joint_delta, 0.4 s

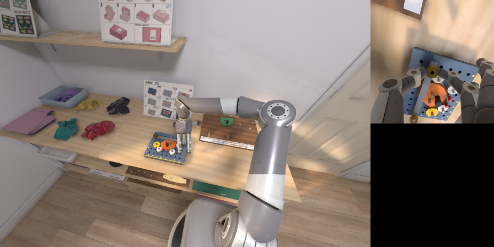R joints 18 61 77 102 -87 88 -144, 510 290 80, -4 -1 -100, -97 -25 4, 23, tips 0 -24 176, 30 101 174, 0 22 178, -30 100 174. Torso joints 648. Base. Camera 19 174 758, 67 15 -72, 21 -98 0

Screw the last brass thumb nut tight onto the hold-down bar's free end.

R498504494502497493505486t500506498i500500500m500492497r500500500 B500500500
